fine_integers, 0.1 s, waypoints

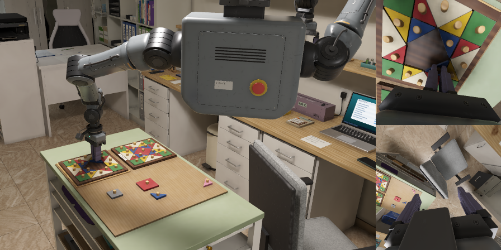R 496 -219 531, 0 0 -100, 0 -100 0, 94. L 346 618 40, -1 0 -100, 57 82 0, 11. Base. Camera -1138 -34 866, 91 15 -39, 17 -99 2
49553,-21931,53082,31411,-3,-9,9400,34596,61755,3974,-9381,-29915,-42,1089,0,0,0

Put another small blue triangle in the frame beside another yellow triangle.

49565,-21924,52986,31413,-2,-8,9400,34751,61774,3638,-9542,-29861,-50,2098,-7,0,0
